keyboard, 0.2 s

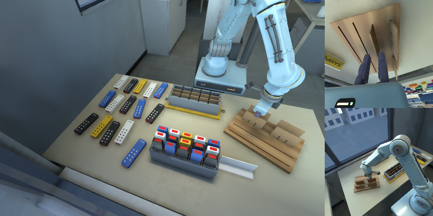R 400 514 411, 0 100 0, 70 0 71, 19. Base. Camera 624, -4 75 66, 100 5 0

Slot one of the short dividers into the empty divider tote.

> f3
